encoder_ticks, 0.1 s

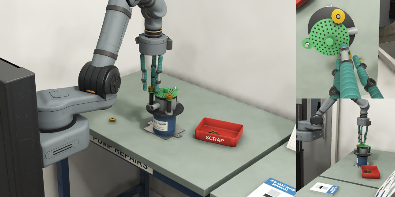R joints 21 -39 26 98 -18 65 58, 557 58 181, 0 0 -100, -85 -53 0, 34. Torso joints 820. Base. Camera -686 -1116 912, 66 63 -42, 70 -72 2
2288,1604,2345,3167,1848,2791,2706,34,820,0,0,2048

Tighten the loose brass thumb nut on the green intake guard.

2310,1578,2351,3156,1851,2797,2369,34,820,0,0,2048
